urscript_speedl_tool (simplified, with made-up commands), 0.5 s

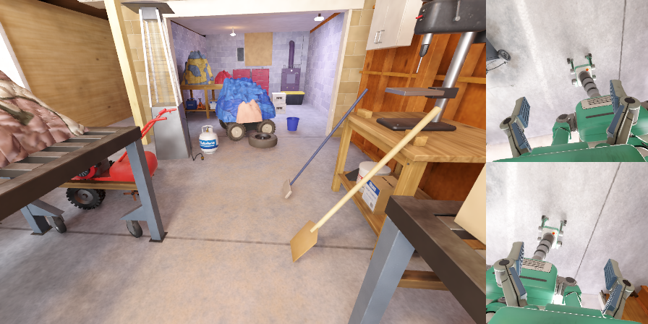R -1166 -113 -5491, 0 100 0, 99 0 -15, 116. L -1529 -125 -5435, 0 100 0, 99 0 -15, 116. Base. Camera 1344, -1 43 90, 100 2 0

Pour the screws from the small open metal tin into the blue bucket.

right: speedl(in_tool([0.000, 0.000, 0.000, 0.00, 0.00, 0.00]), a=5)
right: rq_move(0)
left: speedl(in_tool([0.000, 0.002, -0.001, 0.00, 0.00, 0.00]), a=5)
left: rq_move(0)
set_base([0.275, -0.002, -0.013])
